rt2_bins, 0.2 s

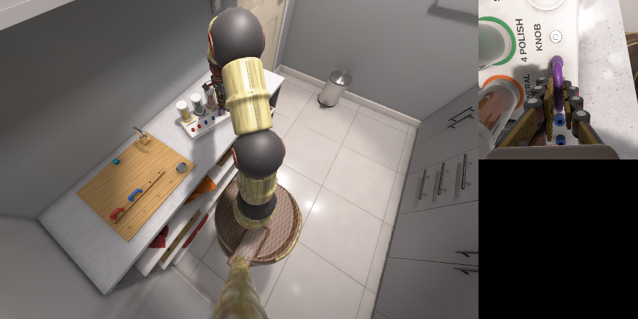R 466 -389 92, -2 1 -100, -95 32 2, 10. Base. Camera 11 134 795, 25 -37 -89, -83 -55 0

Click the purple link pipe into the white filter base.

0 128 128 122 128 128 128 255 128 128 128
